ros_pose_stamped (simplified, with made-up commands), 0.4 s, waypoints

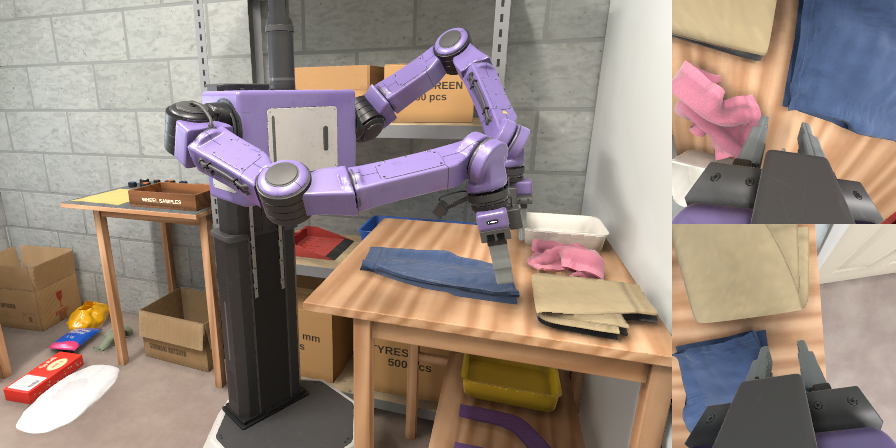R 598 79 80, 22 14 -97, 52 -85 0, 38. L 493 288 82, 8 4 -100, -85 -52 -9, 44. Base. Camera 975 -654 393, -72 64 -28, 66 75 -1
right_pose: {position: {x: 0.5975, y: 0.0792, z: 0.0795}, orientation: {x: -0.955, y: -0.268, z: -0.125, w: 0.036}}
right_gripper: {position: 0.0381}
left_pose: {position: {x: 0.4928, y: 0.2878, z: 0.0815}, orientation: {x: -0.871, y: 0.489, z: -0.023, w: 0.037}}
left_gripper: {position: 0.0438}
base: {forward: 0.0000, left: 0.0000, turn_left: 0.000}

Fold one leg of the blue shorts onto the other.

right_pose: {position: {x: 0.5951, y: 0.0874, z: 0.0781}, orientation: {x: -0.955, y: -0.266, z: -0.128, w: 0.037}}
left_pose: {position: {x: 0.4929, y: 0.2882, z: 0.0814}, orientation: {x: -0.871, y: 0.489, z: -0.023, w: 0.038}}
